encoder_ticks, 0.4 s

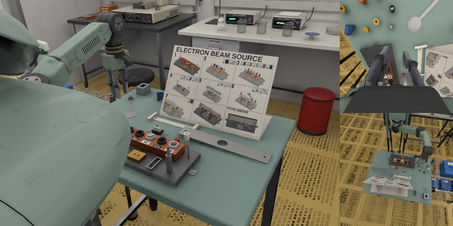R joints -54 108 80 61 78 107 100, 794 231 164, 0 0 -100, 94 -34 0, 34. Torso joints 617. Base. Camera -15 -328 595, 80 36 -49, 38 -92 -5
1430,3282,2959,2738,2936,3270,3189,34,617,0,0,2048

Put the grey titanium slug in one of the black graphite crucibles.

1431,3282,2960,2737,2936,3270,3190,34,617,8,61,2004
